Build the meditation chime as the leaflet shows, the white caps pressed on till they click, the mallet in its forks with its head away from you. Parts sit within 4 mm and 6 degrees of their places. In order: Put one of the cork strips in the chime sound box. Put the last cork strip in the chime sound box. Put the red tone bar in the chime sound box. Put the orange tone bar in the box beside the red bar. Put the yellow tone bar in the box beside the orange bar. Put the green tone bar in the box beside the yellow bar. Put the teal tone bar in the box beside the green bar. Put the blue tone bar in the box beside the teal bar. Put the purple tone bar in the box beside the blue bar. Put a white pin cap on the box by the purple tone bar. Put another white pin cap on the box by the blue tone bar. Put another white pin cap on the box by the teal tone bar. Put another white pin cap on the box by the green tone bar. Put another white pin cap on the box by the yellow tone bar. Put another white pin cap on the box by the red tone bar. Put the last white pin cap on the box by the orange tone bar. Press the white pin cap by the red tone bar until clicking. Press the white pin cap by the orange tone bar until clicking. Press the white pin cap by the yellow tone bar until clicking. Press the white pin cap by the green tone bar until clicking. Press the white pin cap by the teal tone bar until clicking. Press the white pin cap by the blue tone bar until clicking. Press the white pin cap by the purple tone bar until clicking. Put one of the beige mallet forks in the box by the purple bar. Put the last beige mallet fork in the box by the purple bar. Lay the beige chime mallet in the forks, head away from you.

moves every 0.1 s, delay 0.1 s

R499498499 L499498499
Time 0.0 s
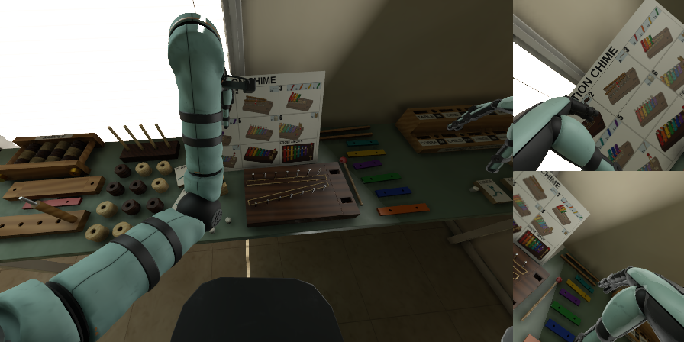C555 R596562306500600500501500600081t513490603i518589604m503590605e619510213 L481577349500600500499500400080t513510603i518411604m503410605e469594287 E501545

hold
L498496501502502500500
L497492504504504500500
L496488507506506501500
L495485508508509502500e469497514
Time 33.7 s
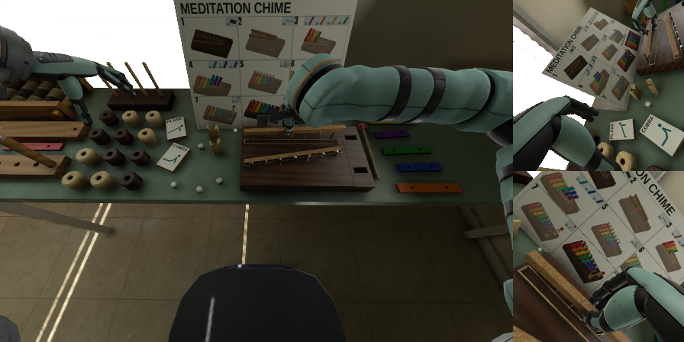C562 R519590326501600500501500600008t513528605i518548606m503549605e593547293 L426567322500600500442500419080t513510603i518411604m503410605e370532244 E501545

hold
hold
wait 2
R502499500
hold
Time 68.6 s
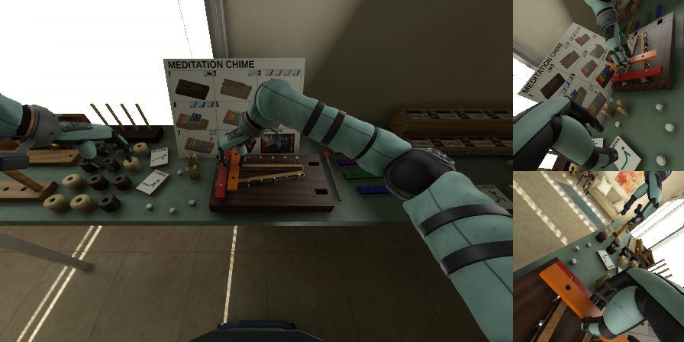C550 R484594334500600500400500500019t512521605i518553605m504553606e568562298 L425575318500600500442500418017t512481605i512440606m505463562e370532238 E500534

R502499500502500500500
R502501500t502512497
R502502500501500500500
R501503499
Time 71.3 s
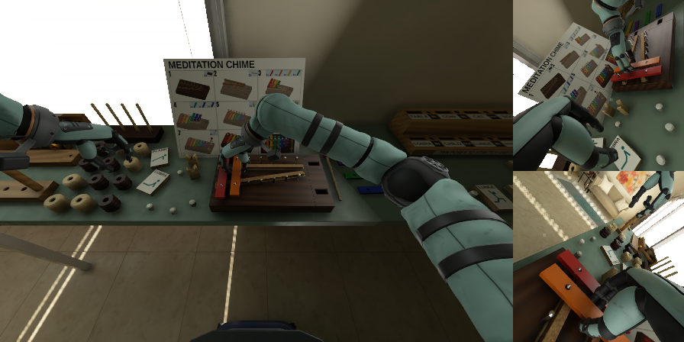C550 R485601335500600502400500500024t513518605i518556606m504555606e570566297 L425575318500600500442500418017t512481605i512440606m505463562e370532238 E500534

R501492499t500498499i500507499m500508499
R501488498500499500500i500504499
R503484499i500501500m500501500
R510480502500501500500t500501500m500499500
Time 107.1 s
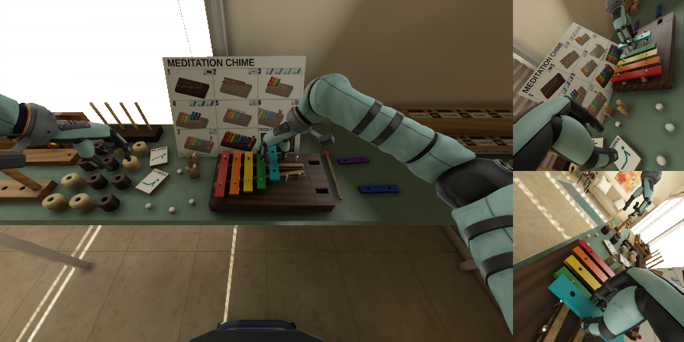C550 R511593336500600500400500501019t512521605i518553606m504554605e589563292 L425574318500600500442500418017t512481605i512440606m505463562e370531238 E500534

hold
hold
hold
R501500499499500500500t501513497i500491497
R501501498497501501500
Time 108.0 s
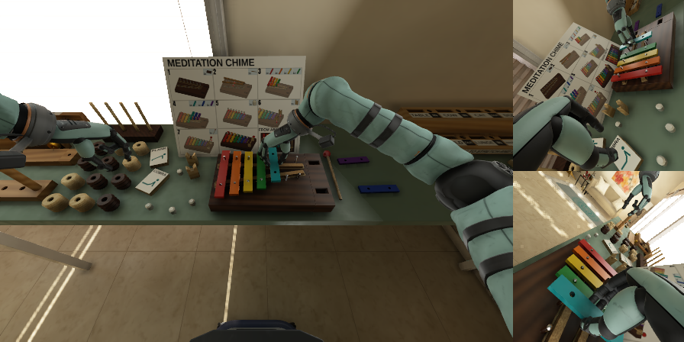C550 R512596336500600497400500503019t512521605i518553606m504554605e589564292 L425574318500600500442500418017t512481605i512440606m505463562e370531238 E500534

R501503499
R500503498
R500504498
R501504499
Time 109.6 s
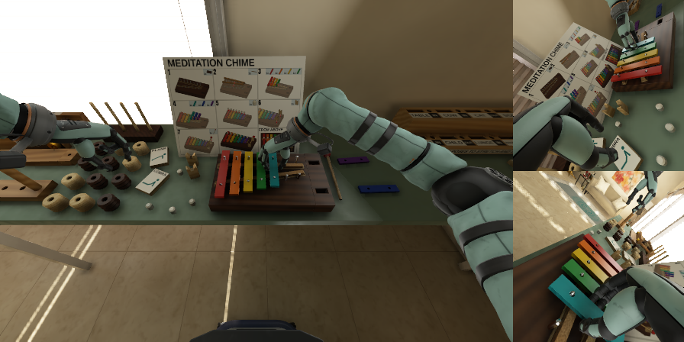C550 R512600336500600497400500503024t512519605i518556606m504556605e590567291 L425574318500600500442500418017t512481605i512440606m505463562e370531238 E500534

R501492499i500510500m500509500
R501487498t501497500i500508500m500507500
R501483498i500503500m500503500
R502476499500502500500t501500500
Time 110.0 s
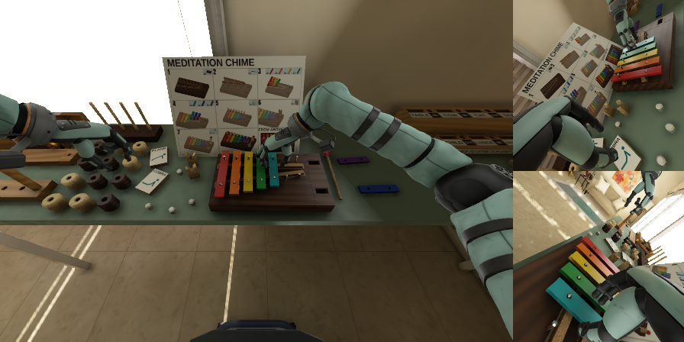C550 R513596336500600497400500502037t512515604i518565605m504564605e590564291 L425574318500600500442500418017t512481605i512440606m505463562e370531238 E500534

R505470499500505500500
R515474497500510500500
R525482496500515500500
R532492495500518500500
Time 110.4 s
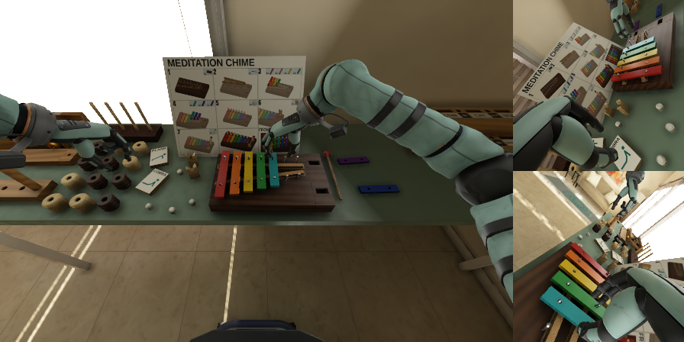C550 R519585335499600497402500518036t513515604i518564605m504564605e597557289 L425574318500600500442500418017t512481605i512440606m505463562e370531238 E500534

R534499495500518500500
R534502495500517500500
R533504495500517499500
R533505495500518499500
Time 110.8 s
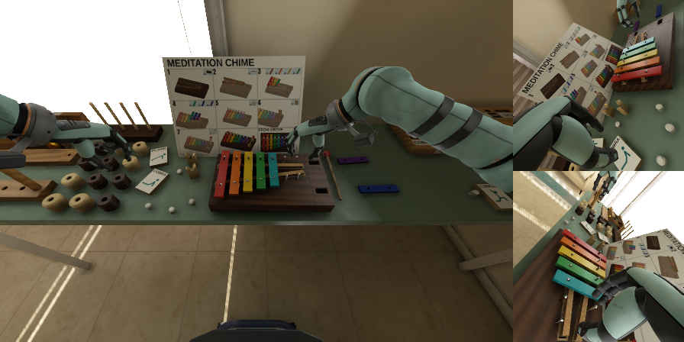C550 R533586334499600498410500544036t513515604i518564605m504564605e610555279 L425574318500600500442500418017t512481605i512440606m505463562e370531238 E500534

R533505495500518500500
R533505495500517500500
R533505496500517499500
R533505496500517499500
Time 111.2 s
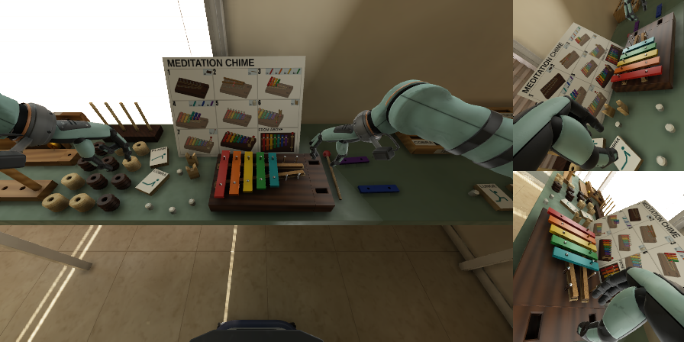C550 R548589332499600499426500567036t513515604i518564605m504564605e620552268 L425574318500600500442500418017t512481605i512440606m505463562e370531238 E500534

R533505495500517499500
R533504495500518499500
R533504495501518500500
R533505495501517500500
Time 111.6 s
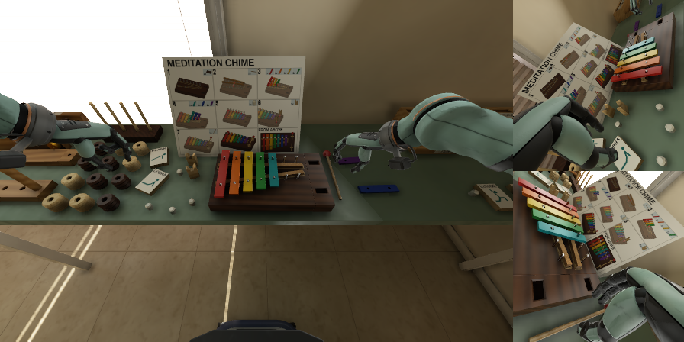C550 R563592330499600499446500584036t513515604i518564605m504564605e626548257 L425574318500600500442500418017t512481605i512440606m505463562e370531238 E500534

R533505495500517499500
R533505496500518499500
R532505496500518500500
R532506495500517500500
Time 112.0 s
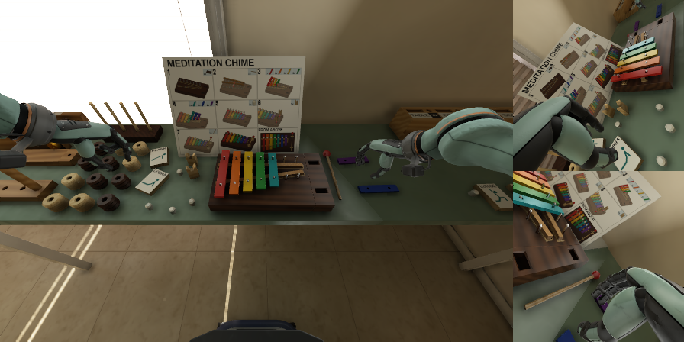C550 R577595329499600500471500596036t513515604i518564605m504564605e630543248 L425574318500600500442500418017t512481605i512440606m505463562e370531238 E500534

R532509495500517499500
R530516495500516499500
R527522496500513499500
R517524497500507499500
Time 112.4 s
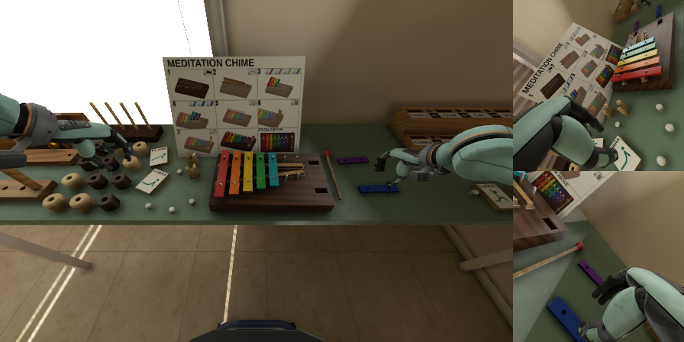C550 R591602327500600500495500600036t513515604i518564605m504564605e631541243 L425574318500600500442500418017t512481605i512440606m505463562e370531238 E500534

R506523498
R500514499500501500500
hold
hold
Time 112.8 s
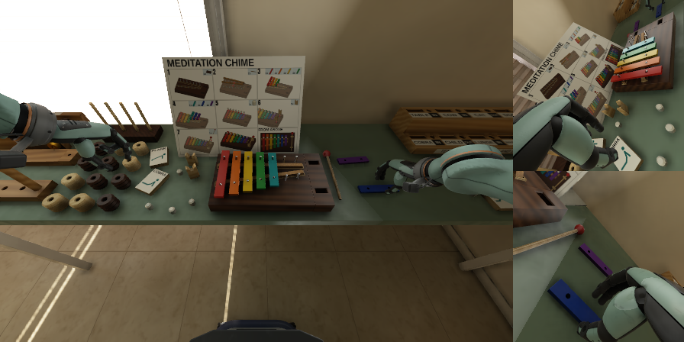C550 R592609327500600500497500600036t513515604i518564605m504564605e631544243 L425574318500600500442500418017t512481605i512440606m505463562e370531238 E500534

hold
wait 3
R499499499
hold
hold
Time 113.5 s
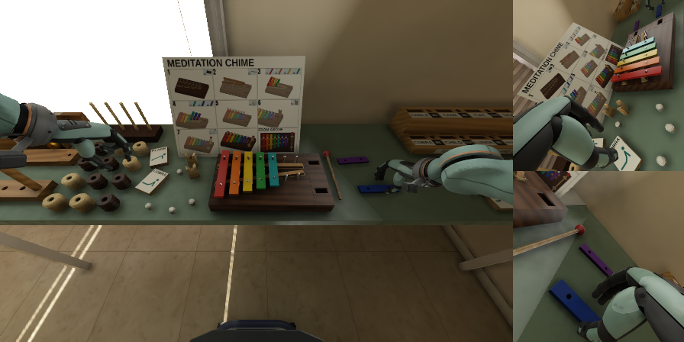C550 R592609327500600500497500600036t513515604i518564605m504564605e631544243 L425574318500600500442500418017t512481605i512440606m505463562e370531238 E500534

hold
R500505500
R500512501501500500500
R500511501
R500507500
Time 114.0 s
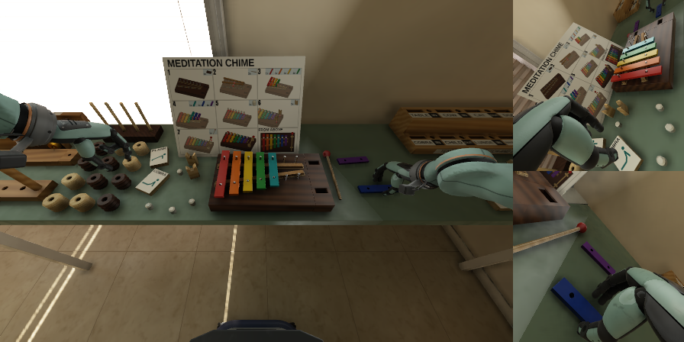C550 R592613327500600500497500600036t513515604i518564605m504564605e631546244 L425574318500600500442500418017t512481605i512440606m505463562e370531238 E500534

R500503499
Ri499499500
Rt500503500i499498500
Rt501507500i500495500m500498500
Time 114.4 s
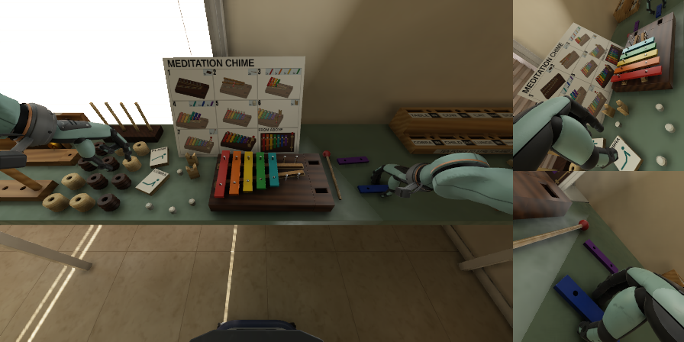C550 R592614328500600501497499600036t512515604i518564605m504564605e632547245 L425574318500600500442500418017t512481605i512440606m505463562e370532239 E500534

Rt501509499i500494499m500497500
Rt501510499i500494499
Rt501509498i500494499m500496499
Rt500507499
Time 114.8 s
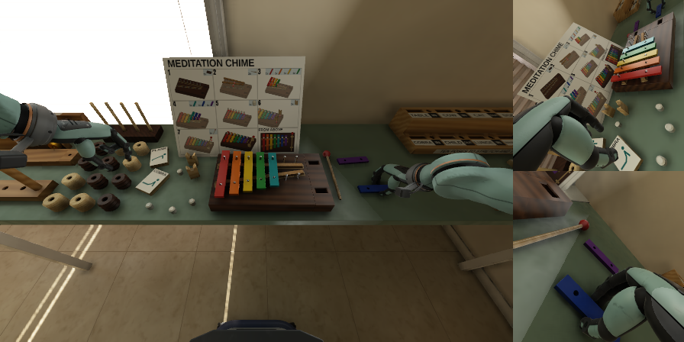C550 R592614328500600500497500600024t513523603i518557604m504561605e631547245 L425574318500600500442500418017t512481605i512440606m505463562e370532239 E500534

Rt500506499i500496500m500496500
Rt500506499
Ri500495499m500498500
Rt501507499m500497500
R501499499i500494499
hold
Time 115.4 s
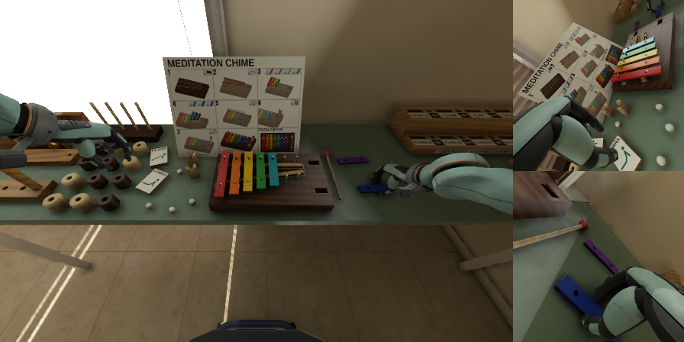C550 R592614328500600500497500600020t513524604i518556605m504557605e632547244 L425574318500600500442500418017t512481605i512440606m505463562e370532238 E500534

hold
Rt500509498i499494499m500497499
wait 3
R501484499
R500469499500498500500
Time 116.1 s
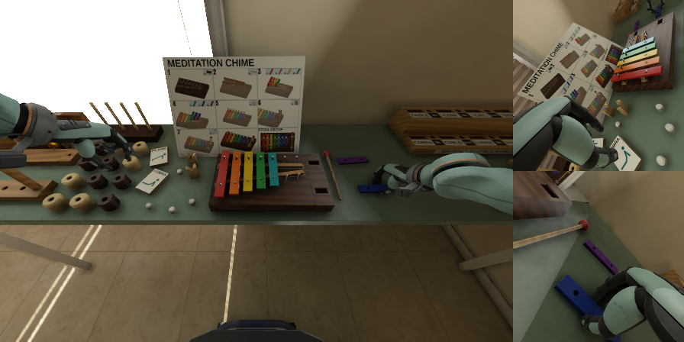C550 R592611327500600500497500600020t513524604i517556605m504557605e631545244 L425574318500600500442500418017t512481605i512440606m505463562e370531238 E500534

R499466499500493500500
R497469499500488500500
R494473500500484500500
R492477501500482500500
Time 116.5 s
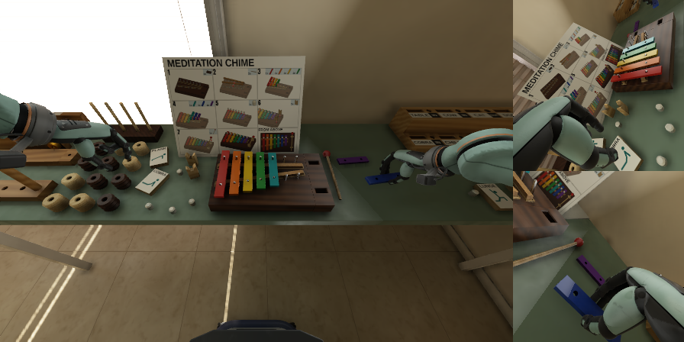C550 R591598328500600500480500598020t513524604i517556605m504557605e631539241 L425574318500600500442500418017t512481605i512440606m505463562e370531238 E500534

R489481501500481500500
R485483501500481500500
R483486501500482500500e497503512
R481489502500482500500
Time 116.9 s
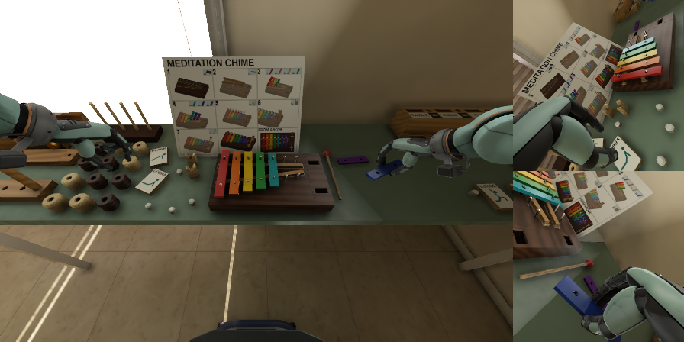C550 R584591329500600500453500588020t513524604i517556605m504557605e630539244 L425574318500600500442500418017t512481605i512440606m505463562e370532238 E500534

R479492502500481500500
R478494502500481500500
R479496502500482500500
R479497502500482500500
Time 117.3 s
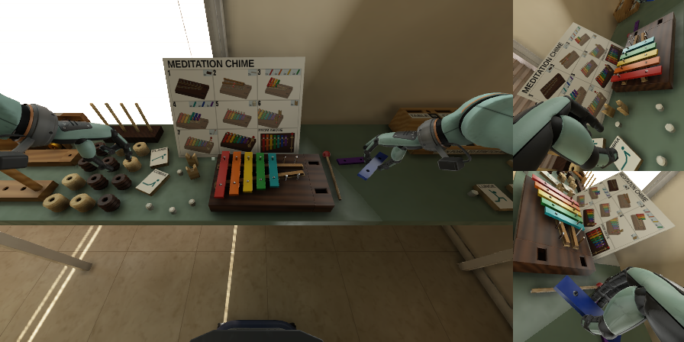C550 R575589330500600500430500571020t513524604i517556605m504557605e629544251 L425575318500600500442500418017t512481605i512440606m505463562e370532238 E500534

R478497502500482500500
R478497502500482501500
R478497502500482501500
R478497502501482500500
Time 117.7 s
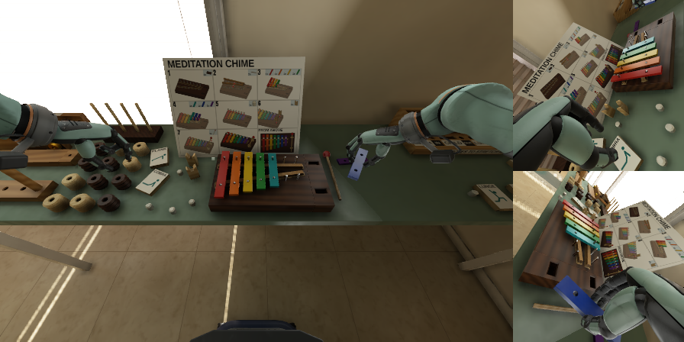C550 R565589331500600500413500549020t513524604i517556605m504557605e625550260 L425575318500600500442500418017t512481605i512440606m505463562e370532238 E500534

R479497502501482500500
R479497502500482500500
R478497502500482500500
R478497502500482500500
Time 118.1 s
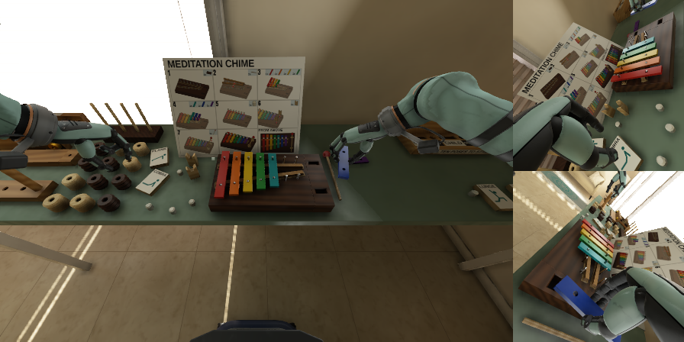C550 R555588333500600500403500522020t513524604i517556605m504557605e618554270 L425575318500600500442500418017t512481605i512440606m505463562e370532238 E500534

R476497502500483500500
R472497502500485500500
R462496504500491500500
R453496505501497500500
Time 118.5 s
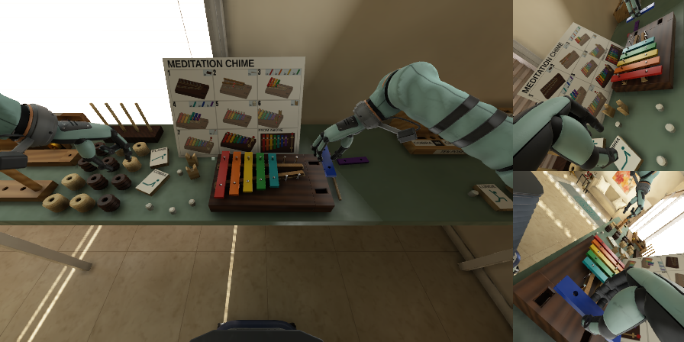C550 R539587335500600500400500500020t513524604i517556605m504557605e608556280 L425575318500600500442500418017t512481605i512440606m505463562e370531238 E500534

R449500505
R452504505
R468512504
R486517501
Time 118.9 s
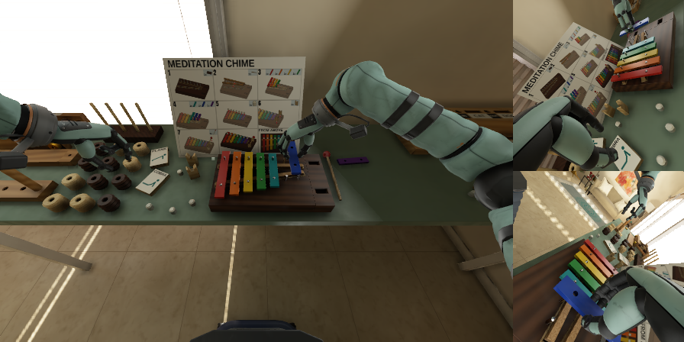C550 R523591337500600500400500500020t513524604i517556605m504557605e597559289 L425575318500600500442500418017t512481605i512440606m505463562e370531238 E500534

R496512499
hold
hold
hold
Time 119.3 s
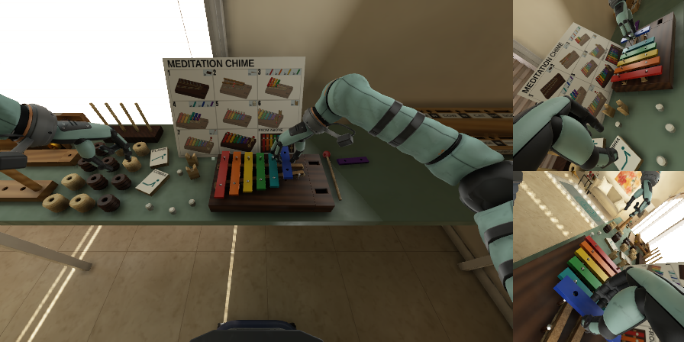C550 R521594337500600500400500501020t513524604i517556605m504557605e596561289 L425575318500600500442500418017t512481605i512440606m505463562e370531238 E500534

hold
hold
R502498499
R502498499
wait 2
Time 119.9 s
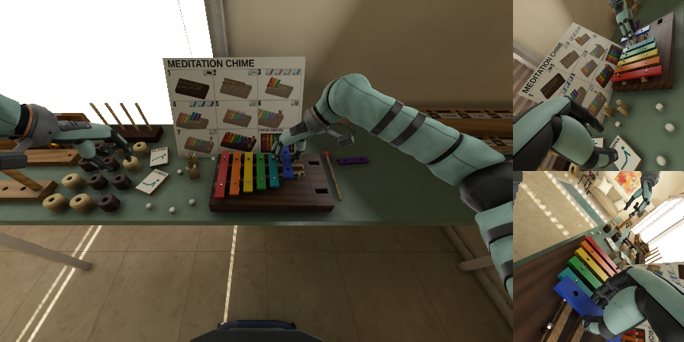C550 R521594337500600500400500501020t513524604i517556605m504557605e596561289 L425575318500600500442500418017t512481605i512440606m505463562e370531238 E500534

R501499499499500500500
R501500498497500500500
R501502498497501500500
R501503499
R501503499
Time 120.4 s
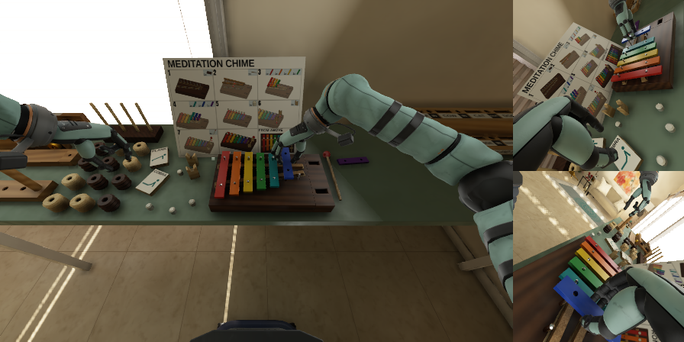C550 R522595337500600497400500501020t513524604i517556605m504557605e595561289 L425575318500600500442500418017t512481605i512440606m505463562e370531238 E500534

R500503499
R500504498
R501504498
R501504499
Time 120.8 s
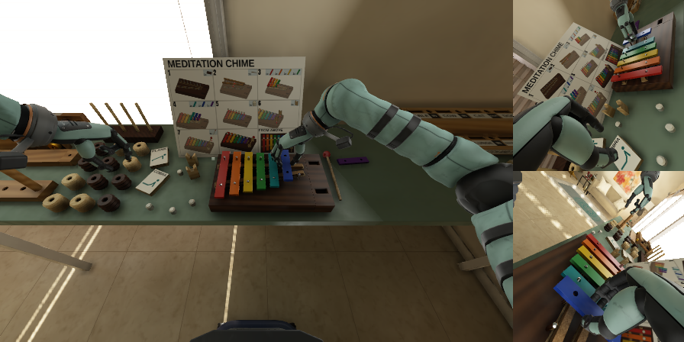C550 R522597337500600497400500501020t513524604i517556605m504557605e595563289 L425575318500600500442500418017t512481605i512440606m505463562e370531238 E500534

R501504499
R500504499
R500503499
R501502499
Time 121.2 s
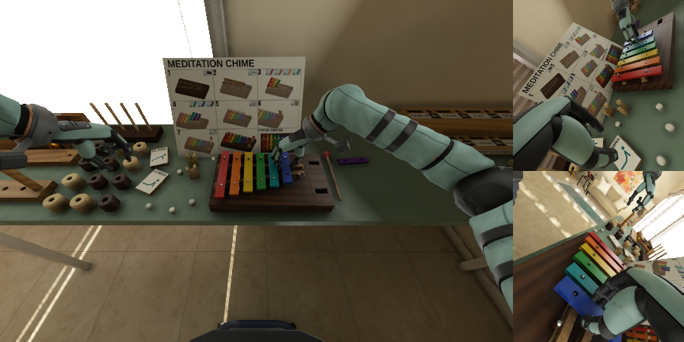C550 R522600337500600497400500502020t513524604i517556605m504557605e595564288 L425575318500600500442500418017t512481605i512440606m505463562e370531238 E500534

hold
hold
Rt501506499i500495499
R501499499500499500500t500502500i500498500m500499500
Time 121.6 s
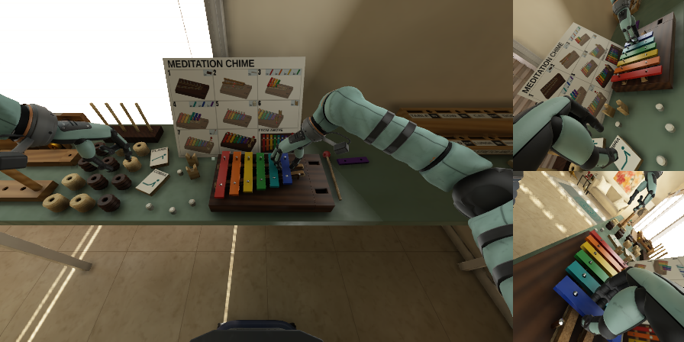C550 R522600337500600497400500501020t513524604i517556605m504557605e595564288 L425575318500600500442500418017t512481605i512440606m505463562e370531238 E500534

Rt500499500i500501500m500501500
R502500499t500499500i500501500m500502500
R502499499500501500500t500498500i500502500m500503500
R503498499t500498500i500502500m500503500
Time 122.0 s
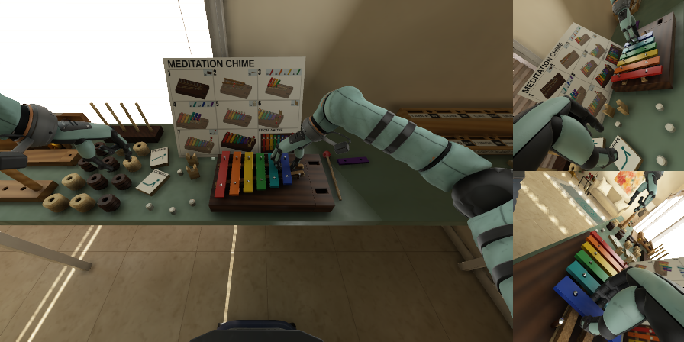C550 R522601337500600497400500501023t513522604i517558606m504558605e595564288 L425575318500600500442500418017t512481605i512440606m505463562e370531238 E500534

R502495499t500494500i500505500m500506500
R501492498i500505499m500506500
R501488498t500495500m500503500
R501484499i500501500m500500501
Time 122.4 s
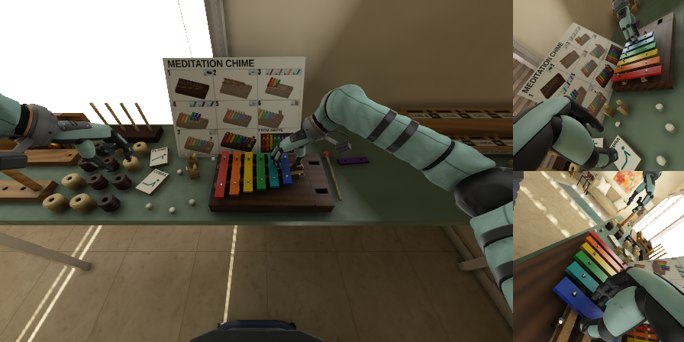C550 R522599337500600497400500502033t513518604i517563605m503564605e596563288 L425575318500600500442500418017t512481605i512440606m505463562e370531238 E500534

R501476499500503500500m500499500
R504471500500506500500m500499500e504480501
R512475503501511500500e510482496
R521482505500516500500
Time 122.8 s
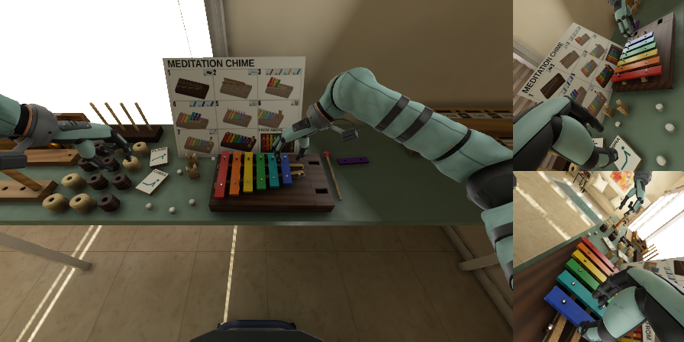C550 R524588337500600497400500508035t513516604i517563605m503564605e599555287 L425574318500600500442500418017t512481605i512440606m505463562e370531238 E500534

R527491506500518500500
R529499508500519500500
R529503508500519500500
R528504508501518499500
